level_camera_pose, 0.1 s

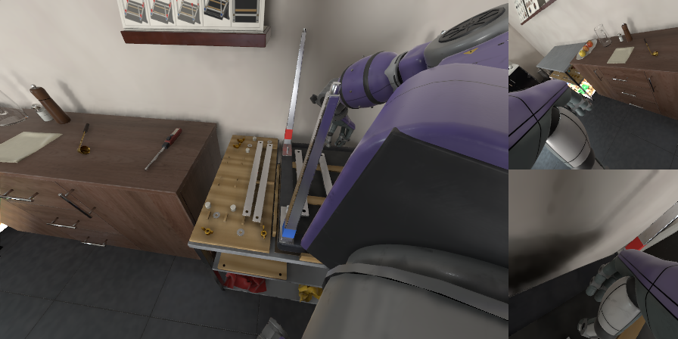R 322 412 556, -6 99 -14, 93 11 35, 34, tips 15 23 124, 23 71 125, 6 71 125, -10 40 66. L -518 -58 -178, 0 100 0, 77 0 -64, 96, tips 15 12 123, 21 -106 124, 4 -106 125, -13 -107 122. Base. Head -50 45. Camera 522, 0 71 71, 100 0 0
R580603389494599486593511535034t500500500i500500500m500500500r500500500 L371486205500600500577500436096t500500500i500500500m500500500r500500500 B500500500 E500500

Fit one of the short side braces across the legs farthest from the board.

R574600377495599490599506514034t500499500i500501500m500501500
